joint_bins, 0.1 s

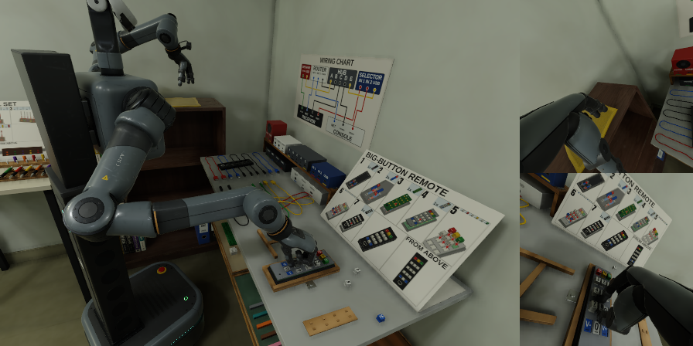R joints -50 28 40 123 40 -55 19, 221 -630 46, 3 -2 -100, 75 -66 4, 4, tips 16 32 123, 25 61 125, 6 44 72, -13 40 64. L joints 97 92 -56 122 -92 107 -98, 428 216 411, 0 0 -100, -82 -57 0, 96, tips 17 13 122, 29 -106 123, 6 -107 125, -18 -107 121. Torso joints 626. Camera -232 -870 555, 67 59 -44, 68 -73 6

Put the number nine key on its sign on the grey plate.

128 128 128 128 128 128 128 14 129 127 128 128 128 128 128 128 128 128 128 128 128 128 128 128 128 128 128 255 128 128 128 128 128 128 128 128 128 128 128 128 128
